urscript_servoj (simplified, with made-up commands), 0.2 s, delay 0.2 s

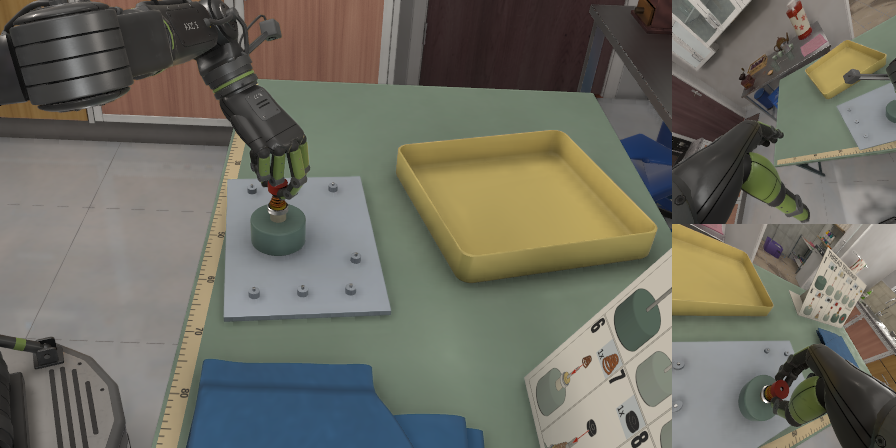R joints 118 42 -122 107 74 -90 120, 503 -275 105, 0 1 -100, 52 -85 -1, 20, tips 15 27 124, 24 63 125, 6 62 125, -10 40 65, -21 39 58. L joints 122 25 -80 105 88 -99 80, 426 36 320, 0 0 -100, -100 0 0, 96, tips 15 12 123, 21 -106 124, 4 -106 125, -13 -107 122, -28 -104 102. Torso joints 299. Base. Camera 241 -1106 674, 31 75 -59, 93 -36 4
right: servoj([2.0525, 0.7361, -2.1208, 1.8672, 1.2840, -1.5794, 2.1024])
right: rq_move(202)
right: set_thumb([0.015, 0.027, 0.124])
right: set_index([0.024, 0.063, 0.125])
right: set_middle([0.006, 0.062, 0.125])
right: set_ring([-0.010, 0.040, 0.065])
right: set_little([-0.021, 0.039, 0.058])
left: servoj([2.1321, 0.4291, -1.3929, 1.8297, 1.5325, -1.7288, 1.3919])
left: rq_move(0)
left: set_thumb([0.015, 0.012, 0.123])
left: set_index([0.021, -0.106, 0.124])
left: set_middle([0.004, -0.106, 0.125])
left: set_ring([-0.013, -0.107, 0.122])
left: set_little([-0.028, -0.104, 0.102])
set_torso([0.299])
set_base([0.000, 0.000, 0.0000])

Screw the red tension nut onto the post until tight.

right: servoj([2.0211, 0.6895, -2.1087, 1.8062, 1.3338, -1.6459, 2.2188])
right: rq_move(244)
right: set_thumb([0.017, 0.050, 0.117])
right: set_index([0.022, 0.051, 0.121])
right: set_middle([0.006, 0.053, 0.120])
right: set_ring([-0.010, 0.040, 0.061])
right: set_little([-0.020, 0.040, 0.055])
left: servoj([2.1311, 0.4283, -1.3938, 1.8272, 1.5315, -1.7279, 1.3900])
set_base([0.000, 0.000, -0.0001])
